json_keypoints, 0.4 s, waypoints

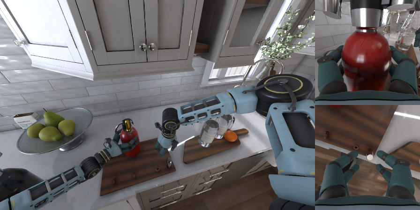R 413 -142 162, 4 2 -100, 38 -92 -1, 40, tips 18 -28 131, 19 28 131, -19 29 131, -19 -28 131. L 545 30 163, 57 -82 0, -82 -57 0, 88, tips 19 50 132, 19 -55 131, -19 -58 131, -19 53 132. Base. Camera 138 -23 664, 78 -21 -60, -26 -97 0
{"right": {"points": [408.2, -144.5, 281.8, 401.8, -113.7, 162.1, 424.8, -169.4, 161.8], "thumb": [18.3, -28.2, 131.0], "index": [18.6, 28.3, 131.2], "middle": [-18.6, 28.9, 131.2], "ring": [-18.6, -28.4, 130.6]}, "left": {"points": [476.5, 128.5, 162.4, 500.9, -0.9, 162.9, 589.7, 61.2, 162.6], "thumb": [18.6, 50.0, 131.6], "index": [18.6, -54.6, 131.5], "middle": [-18.6, -57.6, 131.1], "ring": [-18.6, 53.0, 131.8]}, "base": [0.0, 0.0, 0.000]}

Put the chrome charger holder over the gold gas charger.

{"right": {"points": [411.3, -152.5, 195.2, 399.6, -124.5, 75.3, 422.0, -180.0, 75.1], "thumb": [18.3, -28.3, 131.0], "index": [18.6, 28.2, 131.1], "middle": [-18.6, 28.3, 130.6], "ring": [-18.6, -28.5, 130.7]}, "left": {"points": [476.8, 128.2, 162.2, 507.2, 3.0, 162.6, 583.9, 56.6, 162.5], "thumb": [18.6, 19.4, 130.5], "index": [20.6, -8.6, 126.5], "middle": [-16.6, -15.6, 130.1], "ring": [-16.6, 13.1, 128.8]}, "base": [-0.2, 0.0, 0.000]}
